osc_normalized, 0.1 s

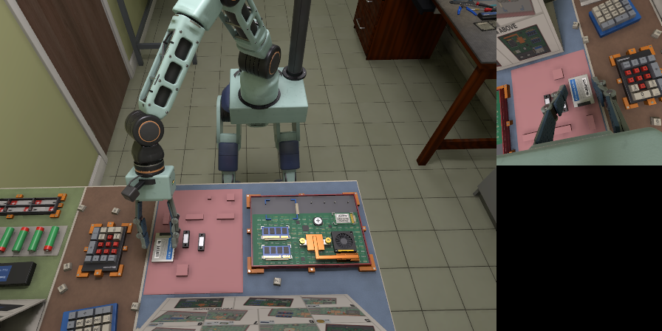R 583 -266 907, 50 -2 -87, -1 -100 1, 59. Base. Camera 922 -45 1648, -60 0 -80, 2 100 -2

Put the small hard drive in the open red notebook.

[0.000, 0.003, -0.021, 0.006, -0.001, 0.000, 0.15, 0.000, 0.000, 0.000]
